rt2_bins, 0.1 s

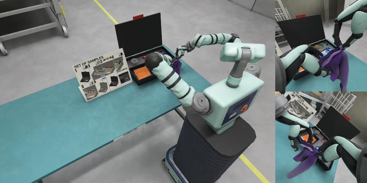R 478 -31 297, -4 19 -98, 99 17 -1, 0, tips 13 35 103, 17 47 105, 4 46 104. L 487 33 258, -8 -58 -81, -99 12 1, 48, tips 13 -9 104, 18 -70 105, 3 -70 105. Base. Camera -321 802 1180, 57 -34 -75, -52 -85 0

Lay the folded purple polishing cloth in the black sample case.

0 128 128 128 128 128 128 255 128 128 128 128 128 128 128 128 128 128 128 128 128 128 128 103 128 128 128 128 128 128 128 128 128 128 128 128
